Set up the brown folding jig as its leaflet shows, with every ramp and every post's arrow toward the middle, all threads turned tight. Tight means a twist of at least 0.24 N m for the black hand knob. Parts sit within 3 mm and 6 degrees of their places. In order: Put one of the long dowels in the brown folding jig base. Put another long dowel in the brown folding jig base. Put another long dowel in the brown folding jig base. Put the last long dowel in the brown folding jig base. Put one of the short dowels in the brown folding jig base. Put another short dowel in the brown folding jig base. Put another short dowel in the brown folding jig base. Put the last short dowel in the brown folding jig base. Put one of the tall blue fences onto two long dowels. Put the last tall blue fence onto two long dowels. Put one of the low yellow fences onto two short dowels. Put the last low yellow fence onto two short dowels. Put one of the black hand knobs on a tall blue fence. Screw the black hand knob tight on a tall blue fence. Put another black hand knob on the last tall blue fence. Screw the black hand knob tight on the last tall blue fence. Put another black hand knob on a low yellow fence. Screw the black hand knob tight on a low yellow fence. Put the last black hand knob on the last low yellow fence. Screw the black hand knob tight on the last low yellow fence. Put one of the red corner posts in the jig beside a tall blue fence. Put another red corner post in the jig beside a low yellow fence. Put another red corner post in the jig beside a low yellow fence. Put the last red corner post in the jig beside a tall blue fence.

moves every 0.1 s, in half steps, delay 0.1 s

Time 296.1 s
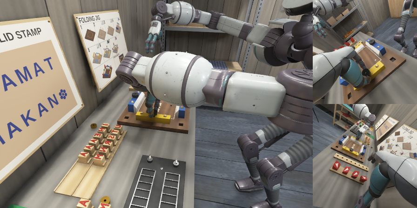C530 R499567543501600500466500406119t522465639i530650640m506651641e606528611 L497600414500600501463501407014t524465653i525418655m509444579e579543334

hold
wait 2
Rt500502502i499498503m500491502
Rt503508506i496491508m500455502
Rt499515510i494484511m501420481
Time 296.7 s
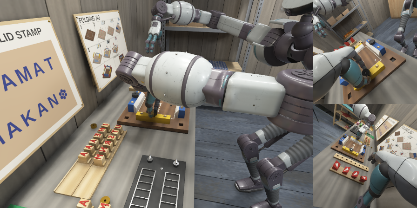C530 R499567543501600500466500406119t522466641i529649641m506644642e606527611 L497600414500600501463501407014t524465653i525418655m509444579e579543334

Rt501517510i494484509m502424458
Rt502513506i496488505m502455455
Rt500507502
Rt498503501i499497501m501496490
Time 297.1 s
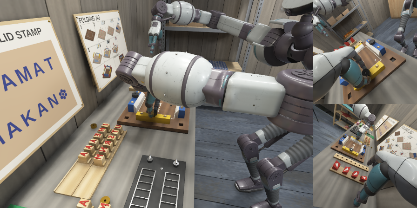C530 R499567543501600500465500406089t524485651i522631652m508557600e606527611 L497600414500600501463501407014t524465653i525418655m509444579e579543334

Rm501499496
hold
hold
L500500500500500500500
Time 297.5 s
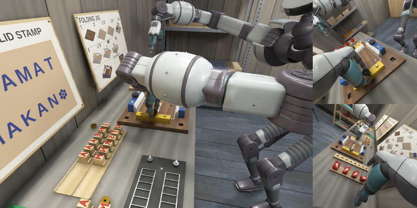C530 R499567543501600500466500406086t521486652i521629653m509555594e606527611 L497600414500600501463501407014t524465653i525418655m509444579e579543334

hold
hold
hold
L500500500500500500500
hold
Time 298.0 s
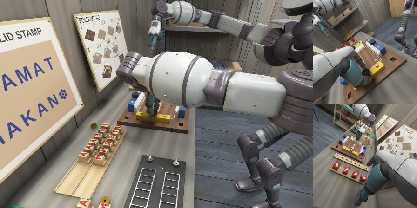C530 R499567543501600500466500406085t521486652i521629653m509555593e606527610 L497600414500600501464501407014t524465653i526418655m509444579e579544334

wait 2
Lt497474491i503531488
Rt500504501i500496501 Lt498488497i501514496
Rt500507501i500493502 Lt499500500i499500500
Rt500509501i500491501 Lt500501500i500499500
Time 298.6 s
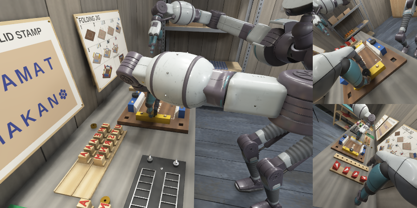C530 R499567543501600500466500406081t521489653i521626654m509555593e606527610 L497600414500600501465501406014t525466653i525418655m509444579e579544334

Rt500510500i500490500
Rt500510500i500490500 Lt499500500i501500500
Rt500510500i500491500 Lt499501500i500499500
Rt500510500i500490500 Lt499505500i500495500m500501502
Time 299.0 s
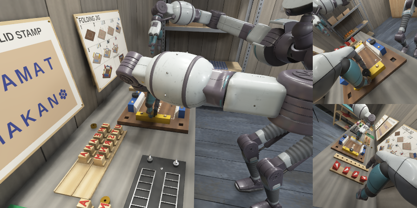C530 R499567543501600500466500406062t522502653i522613654m509555593e606527610 L497600414500600501465501406017t525468653i526416656m509444579e579544334

Rt500511500i500490500 Lt498509500i498492499m500501507
Rt500511500i500490500 Lt497506500i497495499m500500507
Rt500511500i500490500 Lm499500507
Rt500510500i500489500 Li498501500m499500506
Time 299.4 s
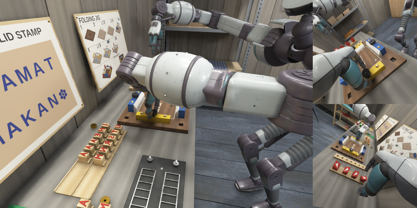C530 R499567543501600500466500406042t522515653i522600654m509555593e606527610 L497600414500600501464501407028t522475653i523409655m509444586e579544334

Rt500509500i500494500 Lm500501506
Rt500502500i500496500 Lt500499500
Rt500502500i501496500
Rt500503500 Lm500500501
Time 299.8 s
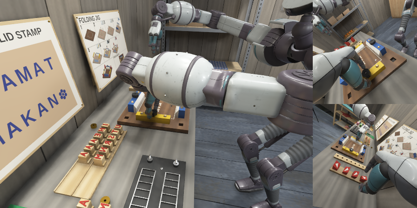C530 R499567543501600500466500406029t521524653i522592654m509555593e606527610 L497600414500600501464501407027t522475653i522410655m509446592e579544334

Rt500502500i500498500m500500499
Rt500499500i500501500
Rt500501500i499500500
R510508490t501507499i501493499m500500498 L502484500500504500500
R526518476500498500500t500501500i500501500m499500500e508522508 L504462498
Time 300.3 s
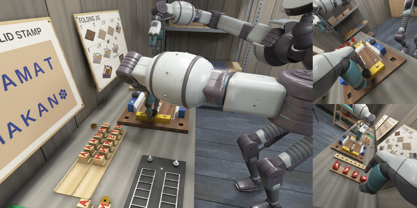C530 R499567543501600500466500406027t521525653i522590655m509555593e606527610 L497600414500600501464501407026t522474653i522410655m509446593e579544334

R542530460500496500500t499500500i500501500e512536512 L512444482498496500500
R554540450500496500500t499498500e518536514 L522436460498486500500
R562544442500496500500m500500501e522526514 L532442438500478500500
R564544438500494500500e522516512 L538452422502470500500
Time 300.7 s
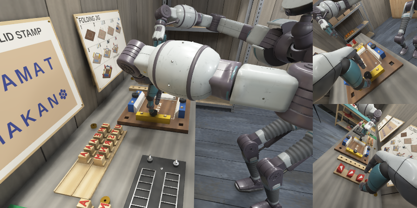C530 R507574535501600500468500405024t521527653i522588654m508555592e609533613 L499590410499600500467500405026t522474653i522410655m509446593e582538330

R562544438498494500500e520510510 L542460414502464500500
R558548442498494500500 L542464414500460498500
R550546452 L542464416500456498500e590482424
R538542462498496498500 L542464418500454498500e596480429
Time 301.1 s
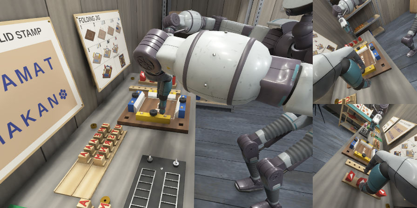C530 R520584522500600501471501404024t521527653i522588654m508555593e613536615 L508580392499600501493501400026t522474653i522410655m509446593e599534312

R526534474 L544464416500454500500e598478435
R514528486 L542464416500456500500e598484442
R506516494 L542462416500456500500e594490450
R502510500 L544466416500458498500e592496456
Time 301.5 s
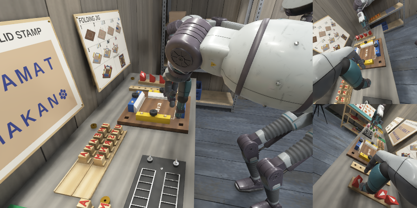C530 R526591516501600500473500404024t521527653i522589654m508555593e614537615 L517572374499600500528501404026t522474653i522410655m509446593e620529297

L542466418500462500500e590496462
L540468420500466500500e586498468
L536478428498472500500e570502476
L530486438498480500500e556508482
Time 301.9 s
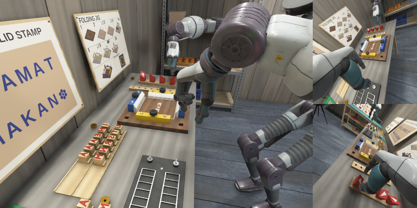C530 R526592516501600500473500404024t521527653i522589654m508555593e614538616 L527565356499600501555501416026t522474653i522410655m509446593e640529289

L520496456500488500500e540508488
R500502500 L514512474e522504494
L506512488e506504498
hold
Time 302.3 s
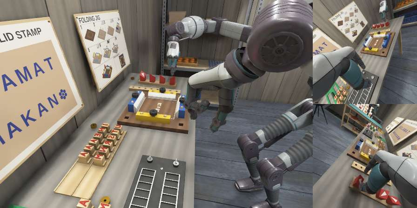C530 R526592516501600500473500404024t521527653i522589654m508555593e614538616 L532564346499600501563501423026t522474653i522410655m509446593e650530286

hold
hold
R500520502
R500540502500500502500
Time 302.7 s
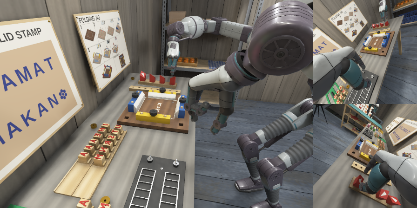C530 R526592516501600500473500404024t521527653i522589654m508555593e614538616 L532565345499600500563501422026t522474653i522410655m509446593e650531285

R498546502
R500542502
R500534500
R500524500
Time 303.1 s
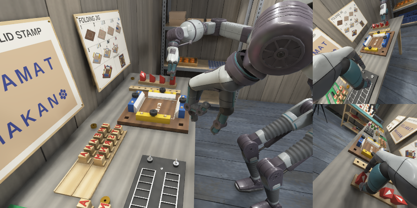C530 R526601516500600500473500404024t521527653i522589654m508555593e614540616 L532565345499600500563501422026t522474653i522410655m509446593e650531285

R500512500
hold
hold
hold
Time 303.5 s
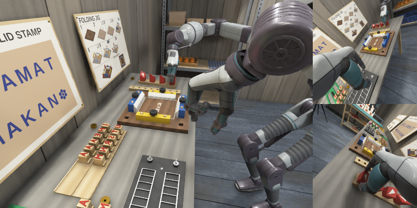C530 R526605516500600500473500404024t521527653i522589654m508555593e614541616 L532565345499600500563501422026t522474653i522410655m509446593e650531285

Rt500503500i500498500
Rt500504500i500497500
Rt500504500i500497500
Rt500504500i500497500
Ri500497500
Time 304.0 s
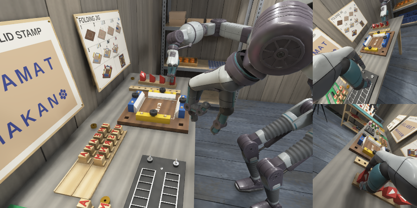C530 R526605516500600500473500404019t521531653i523586654m508555593e614541616 L532565345499600500563501422026t522474653i522410655m509446593e650531285

Rt500503500i500497500
Rt500503500i500497500
Rt500499500i500501500
Rt501507498i501493498m500500498
Rt501516496i502484496m500499496
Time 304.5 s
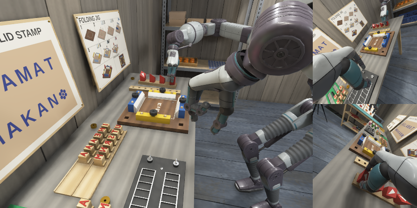C530 R526605516500600500473500404016t521533653i523584655m508555593e614541616 L532565345499600500563501422026t522474653i522410655m509446593e650531285

Rt502522494i503478494
Ri503480494m500500496
R500490500t502522494i503479494m500500496
R500474500m500500496
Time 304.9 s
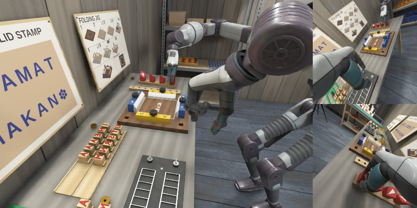C530 R526605516500600500473500404012t521535653i523581654m508554588e614541616 L532565345499600500563501422026t522474653i522410655m509446593e650531285

R504458490500490500500m500500496
R508448472502474500500m500500496
R512454450502456500500e446470472 Le500502500
R516470432500440500500m500500496e424468458
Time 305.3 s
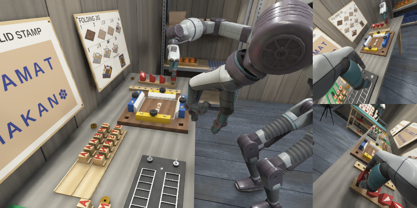C530 R528595512500600500486500401012t521536653i523582654m509554583e612539615 L532565345499600500563501422026t522474653i522410655m509446593e650531285

R518486428500432498500e412476448
R518496430502430498500e408480440
R518498432500430498500m500502499e408484434
R518500434500428498500e412488432
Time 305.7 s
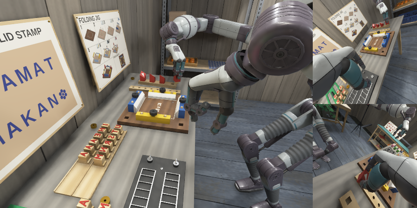C530 R531592497500600500536500407012t521536653i523582654m509554579e595533604 L532565345499600500563501422026t522474653i522410655m509446593e650531285

R518502434500428500500e414486424
R518502434502430500500e416488420
R518504432502430498500e418490412
R518504426502430498500e420492404
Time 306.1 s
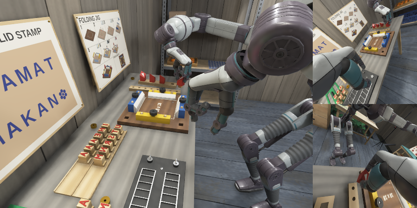C530 R535592483500600500578500438013t521536653i523582654m509556579e576531589 L532565345499600500563501422026t522474653i522410655m509446593e650531285

R520512428502438500500e430494408
R518518438502452500500e444502420
R514522456500468498500e462504442
R508526476500482498500
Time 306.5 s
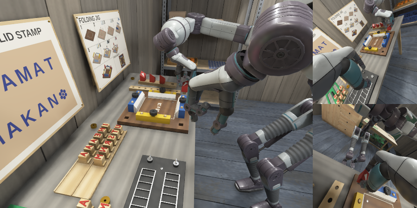C530 R539595469501600500597500476013t521536653i523582654m509556579e561530570 L532565345499600500563501422026t522474653i522410655m509446593e650531285

R502518490500492500500
hold
R500500500
hold
hold
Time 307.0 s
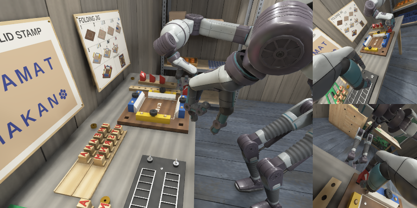C530 R540598467501600500598499481013t521536653i523582654m509556579e558531565 L532565345499600500563501422026t522474653i522410655m509446593e650531285

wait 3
R498502500500502500500
R496506502500504498500
R494508502502504496500
R496510502
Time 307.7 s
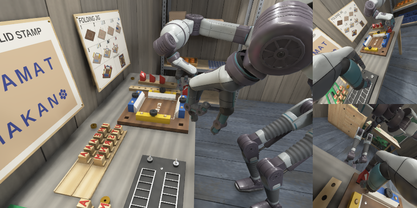C530 R539599467502600500598499480013t521536653i523582654m509556579e558532566 L532565345499600500563501422026t522474653i522410655m509446593e650531285

R500510500
R502510500t503521494
R500508500
R500508500
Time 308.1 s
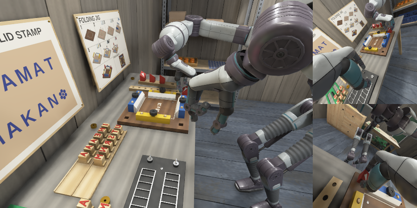C530 R539601467503600501598497479013t521536653i523582654m509556579e558533565 L532565345499600500563501422026t522474653i522410655m509446593e650531285

R500510500
R500510500
R500508500
R500508500
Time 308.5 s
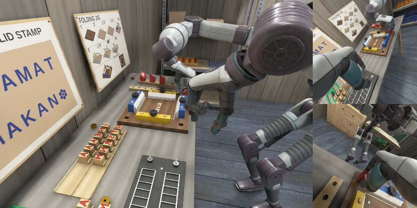C530 R539603467503600501598498479013t521536653i523582654m509556579e558534565 L532565345499600500563501422026t522474653i522410655m509446593e650531285

R500508500
hold
hold
R500502500t503517495i503483495
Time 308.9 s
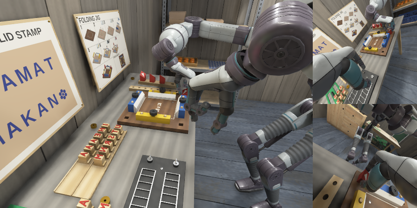C530 R539604467503600501598498479014t521535653i523582655m509556579e558535565 L532565345499600500563501422026t522474653i522410655m509446593e650531285

Rt501507499i501493499
Rt500499500i500501500
hold
Rt500499500
Ri500501500
Rt500498500i499502500
Rt500494500i499505500m500499503
Rt500494500m500499507
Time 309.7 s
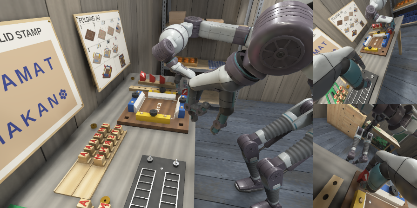C530 R539605467503600501598498479017t521533653i523585655m509556579e558535565 L532565345499600500563501422026t522474653i522410655m509446593e650531285

Ri500502500m500500507
R500498500m500500508
R500478500m500499506e502482500
R500454500500502500500m500499505
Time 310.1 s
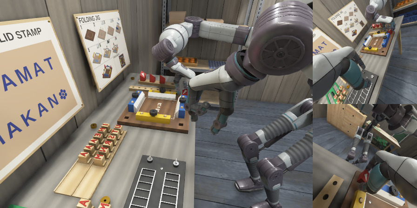C530 R539605467503600501598498479025t521527653i522589655m509555587e558535565 L532565345499600500563501422026t522474653i522410655m509446593e650531285

R496430508500512500500
R488418524500524500500m500500502e524468534
R474432550500544500500e544472560
R462456574500560500500e560488582
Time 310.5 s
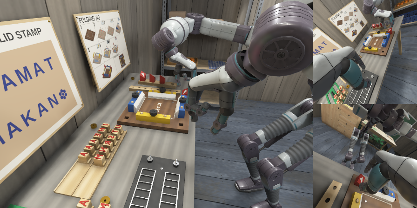C530 R538591469502600501595498470024t521527653i522589655m509554592e561529569 L532565345499600501563501422026t522474653i522410655m509446593e650531285

R454480584500570500500e570500590
R454492584500572500500e572510586
R458498578500574500500e574512580
R458498576500574502500e578510576
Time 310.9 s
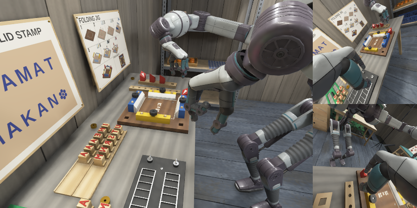C530 R529585486503600501569498428024t521527653i522589655m509554593e575528587 L532565345499600500563501422026t522474653i522410655m509446593e650531285

R460500576500574502500e578514570
R460502578500572502500e578516564
R456504582500570504500e578512558
R454510582500568504500e572516550
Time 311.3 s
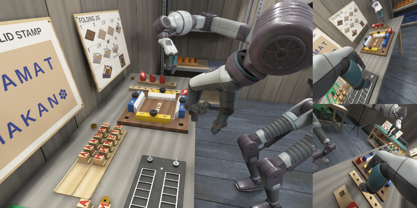C530 R520585503503600500520499402024t521527653i522589655m509554593e591530602 L532565345499600501563501422026t522474653i522410655m509446593e650531285

R460518570500556504500e558516538
R470530556502540502500
R482532534502524502500
R492530514500512502500
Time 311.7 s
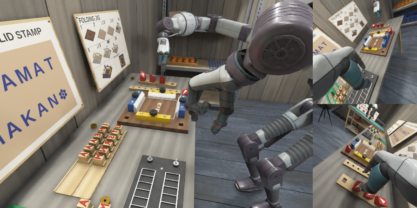C530 R512588518501600500478500402024t521527653i522589655m509554593e603533610 L532565345499600500563501422026t522474653i522410655m509446593e650531285

R498520502
hold
R500500500
hold
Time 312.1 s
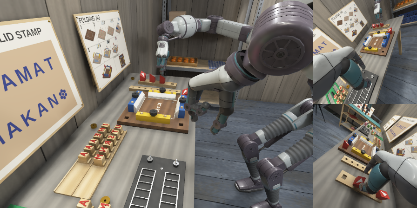C530 R510593520501600499473500404024t521527653i522589655m509554593e605535611 L532565345499600500563501422026t522474653i522410655m509446593e650531285

hold
hold
hold
R500520502
R500540502
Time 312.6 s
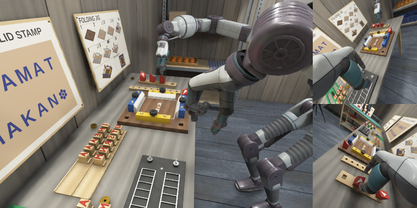C530 R510593520500600500473500404024t521527653i522589655m509554593e605535611 L532565345499600500563501422026t522474653i522410655m509446593e650531285

R500548502
R498542500
R500534500e498502500
R500522500
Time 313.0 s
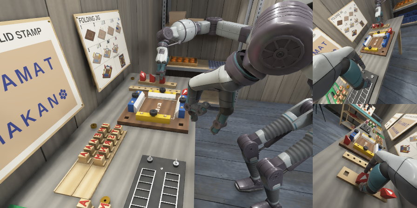C530 R510603521501600500473500404024t521527653i522589655m509554593e605538611 L532565345499600500563501422026t522474653i522410655m509446593e650531285

R500510500
hold
R500500500
hold
Rt501501500i500498500
Rt500505500i500495500
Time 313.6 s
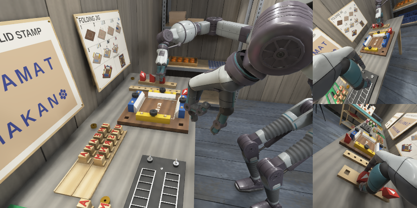C530 R510605521500600500473500404024t521527653i522589655m509554593e604538611 L532565345499600500563501422026t522474653i522410655m509446593e650530285

hold
Rt500504500i500495500
Rt500503500i500495500
Rt500503500i501495500
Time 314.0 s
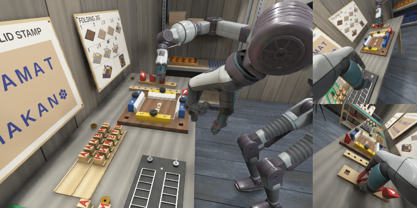C530 R510605521500600500473500404017t521532653i523583655m509554593e604538611 L532565345499600500563501422026t522474653i522410655m509446593e650530285

Rt501500500i500499500
Rt501508498i501491498m500500498
Rt502517496i503483495m500499496
Rt502523493i504478492
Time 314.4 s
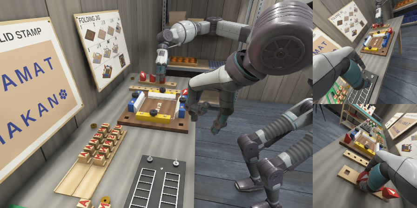C530 R510605521500600500473500404014t522533653i523581655m509554591e604538611 L532565345499600500563501422026t522474653i522410655m509446593e650530285

R500496500m500500496
R500480500t502523493i503478493m500500496
R502458498m500500496
R502436492502492500500m500500496
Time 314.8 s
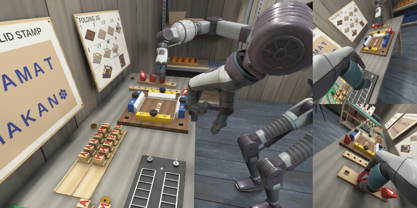C530 R510602521500600500473500404012t521534653i523580654m509554586e605537611 L532565345499600500563501422026t522474653i522410655m509446593e650531285

R504422482502484500500e484476488
R506420456500478500500m500500496e468468478
R510430432500472500500e454466468
R512456412500466500500e438470456
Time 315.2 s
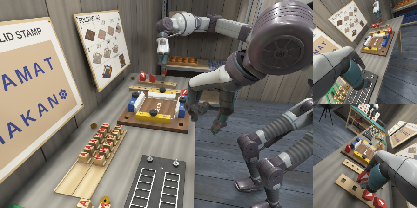C530 R512586514500600500486500401012t521534653i523581655m509554581e602533609 L532565345499600500563501422026t522474653i522410655m509446593e650531285

R515480400502464498500m500502498e432476450
R517496396502462498500e426482442
R517500396500460498500e426482436
R517500396498458500500e424486428
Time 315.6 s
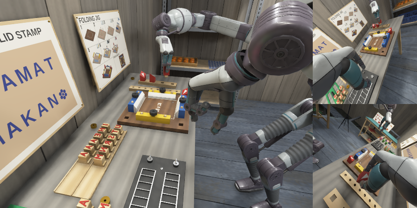C530 R515581492500600501514501401013t521534653i523581655m509555579e587527598 L532565345499600500563501422026t522474653i522410655m509446593e650531285

R519500394500456500500e424490422
R519500394500454500500e424490414
R517500394498454500500e428492410
R517502396500454498500e432498406
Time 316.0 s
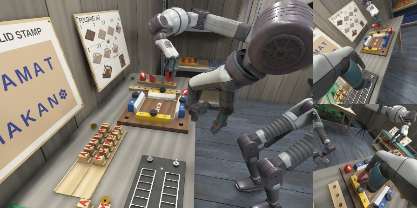C530 R518581469500600501547501411013t521535653i523581655m509556579e571524581 L532565345499600500563501422026t522474653i522410655m509446593e650531285

R517500396500454500500e435500398
R517500394500456500500e439498390
R519502396500456500500e445498386
R519500396500458500500e451502384
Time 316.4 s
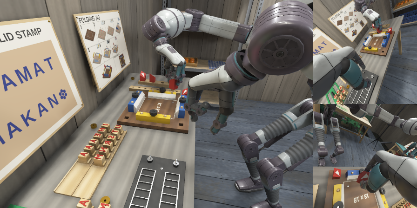C530 R522582446500600500574500433013t521535653i523581655m509556579e556524559 L532565345499600500563501422026t522474653i522410655m509446593e650531285

R517500396500460500500e457500380
R517504396500462500500e465500376
R517510396500464500500e473504378
R516528404500468500500e479520388
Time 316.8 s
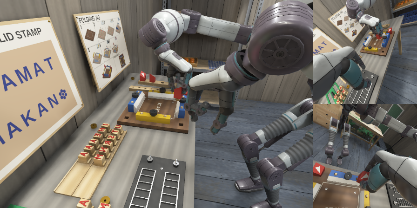C530 R525582423501600500591499458013t521535653i523581655m509556579e546524533 L532565345499600500563501422026t522474653i522410655m509446593e650531285

R514546416500472502500e485526400
R508558444500478502500e490530428
R504560470500484502500e494528456
R502548490498490502500
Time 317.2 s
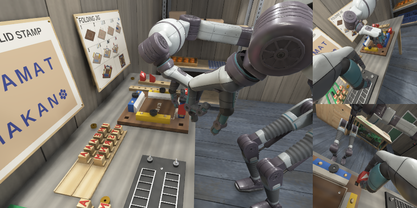C530 R527592408501600501597499477013t521535653i523581655m509556579e542529511 L532565345499600500563501422026t522474653i522410655m509446593e650531285

R502534498498494500500
R500516500500498500500
hold
hold
